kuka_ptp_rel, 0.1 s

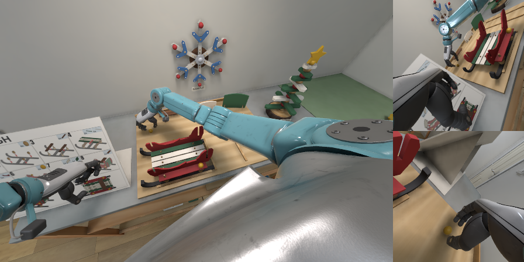R joints 56 9 -38 50 56 -60 -54, 620 -93 59, 15 -7 -99, 40 92 -1, 36, tips 15 21 125, 24 72 126, 7 72 125. L joints 69 61 -79 130 57 -55 28, 398 157 166, 0 -1 -100, -70 71 0, 27, tips 16 -18 107, 16 -76 108, 6 -43 74. Torso joints 365. Base. Head -35 52. Camera 111 -43 594, 51 -35 -79, -57 -82 0

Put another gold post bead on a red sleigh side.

R: PTP_REL {A1 -0.43, A2 -0.27, A3 0.20, A4 -0.64, A5 0.24, A6 1.00, A7 -0.82}
R: GRIP(35.9)
